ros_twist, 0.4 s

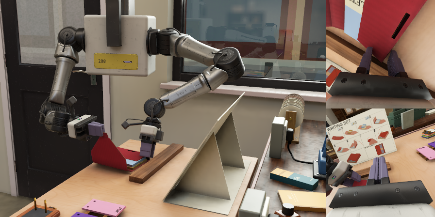R 567 99 973, 33 94 1, 94 -33 -12, 0. L 432 228 848, 37 -9 -92, -92 6 -38, 37. Base. Camera 1654 518 1331, -95 -18 -24, -19 98 1

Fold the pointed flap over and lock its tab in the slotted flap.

right_twist: {linear: {x: -0.105, y: 0.037, z: -0.003}, angular: {x: -0.31, y: -0.89, z: 0.01}}
right_gripper: {position: 0.001}
left_twist: {linear: {x: 0.000, y: 0.000, z: 0.000}, angular: {x: 0.00, y: 0.00, z: 0.00}}
left_gripper: {position: 0.037}
cmd_vel: {linear: {x: 0.000, y: 0.000}, angular: {z: 0.000}}
